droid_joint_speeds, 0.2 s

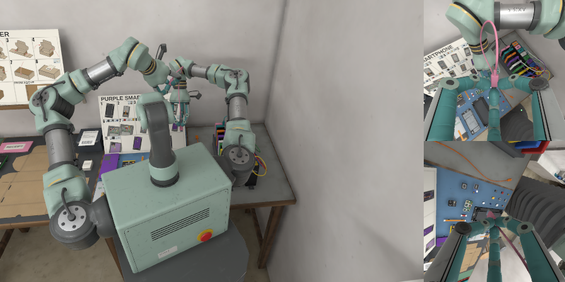R joints 104 35 -107 72 -95 123 23, 501 -226 265, -42 20 -89, -76 46 46, 2, tips 0 -8 146, 8 5 146, -7 5 146. L joints 108 3 -66 94 -124 96 -47, 461 -181 484, 35 -55 -76, -48 -80 37, 10, tips 0 14 133, 13 -8 132, -8 -5 130. Torso joints 419. Base. Camera -414 110 1002, 66 -36 -66, -46 -89 2

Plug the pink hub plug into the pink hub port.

[0.16, 0.29, -0.32, -0.11, -0.20, 0.15, -0.64, 1.00, 0.000, 0.000, 0.000, 0.000, 0.000, 0.000, 0.000, 0.000, 0.000, -0.57, -0.28, -0.07, -0.22, 0.00, -0.71, -0.61, 1.00, 0.000, 0.000, 0.000, 0.000, 0.000, 0.000, 0.000, 0.000, 0.000, 0.000, 0.000, 0.000, 0.00]
